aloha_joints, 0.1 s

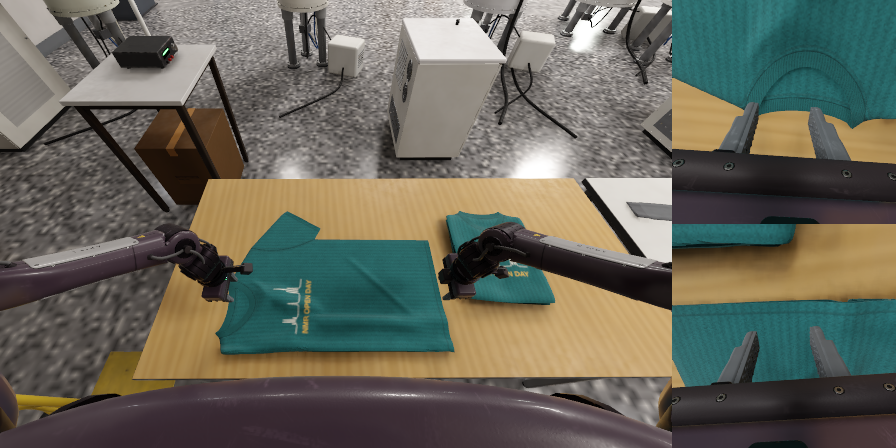R joints 58 59 -97 90 -49 -18 25, 430 -320 90, 9 1 -100, -100 -1 -9, 51. L joints 58 58 -98 91 -49 -20 28, 424 306 89, 9 0 -100, -100 -1 -9, 50. Torso joints 930. Base. Head 0 54. Camera 128 0 831, 58 0 -81, 0 -100 0
[1.015, 1.004, -1.716, 1.593, -0.862, -0.348, 0.497, 0.45, 1.009, 1.023, -1.699, 1.563, -0.855, -0.313, 0.433, 0.46, 0.930, 0.000, 0.000, 0.000, -0.001, 0.948]

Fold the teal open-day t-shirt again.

[1.033, 0.887, -1.695, 1.404, -0.918, -0.268, 0.462, 0.45, 1.030, 0.895, -1.682, 1.369, -0.921, -0.239, 0.403, 0.46, 0.930, 0.000, 0.000, 0.000, 0.000, 0.948]
